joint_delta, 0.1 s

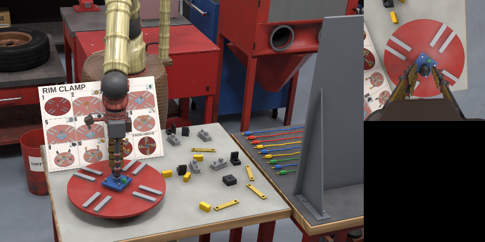R joints 20 31 26 75 0 47 -98, 653 -228 130, 0 0 -100, 98 -21 0, 42. Torso joints 312. Base. Camera 2006 -618 1041, -81 36 -47, 39 92 4

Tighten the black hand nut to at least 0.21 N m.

R500497502502497495227500
